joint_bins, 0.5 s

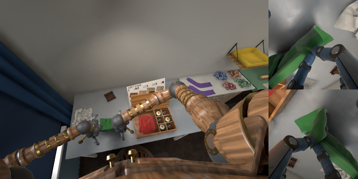R joints 24 53 -125 113 31 -82 19, 384 44 195, 20 0 -98, 1 100 0, 0, tips 0 -8 179, 116 0 177, 0 10 179, -116 0 177. L joints 84 58 -143 126 20 -71 -22, 386 251 196, 21 0 -98, 1 100 0, 0, tips 0 10 178, 115 0 177, -2 -9 180, -115 0 177. Torso joints 693. Base. Camera 105 -11 1126, 55 -11 -83, -19 -98 0

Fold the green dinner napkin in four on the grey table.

129 121 125 120 142 137 122 0 128 128 128 128 128 128 128 128 128 128 128 128 125 127 122 119 144 128 126 1 128 128 128 128 128 128 128 128 128 128 128 128 128 128 128 128
